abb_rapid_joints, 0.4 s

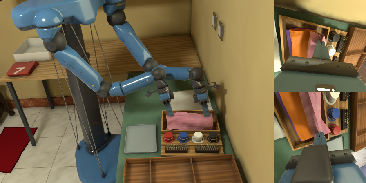R joints -38 30 82 -20 -97 -8, 581 80 892, 40 -11 -91, 58 -74 35, 2. L joints 0 38 68 7 -84 -140, 734 196 889, 38 -11 -92, 58 -74 33, 2. Torso joints 639. Base. Camera 1306 -828 1798, -61 58 -54, 72 69 -9
T_ROB_R: MoveAbsJ [-38.0,30.1,82.4,-19.8,-97.0,-7.7], vmax, fine, tool0;
T_ROB_R: g_MoveTo 2.4;
T_ROB_L: MoveAbsJ [0.5,38.2,68.1,6.6,-83.7,-139.7], vmax, fine, tool0;
T_ROB_L: g_MoveTo 2.2;
Set_torso [639.2];
Set_base [0.0,0.0,0.0];

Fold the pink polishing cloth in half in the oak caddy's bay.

T_ROB_R: MoveAbsJ [-39.8,29.4,80.6,-19.7,-95.4,-4.8], vmax, fine, tool0;
T_ROB_R: g_MoveTo 0.0;
T_ROB_L: MoveAbsJ [1.9,35.9,69.4,6.6,-83.2,-141.3], vmax, fine, tool0;
T_ROB_L: g_MoveTo 0.0;
Set_base [0.0,-0.1,0.0];
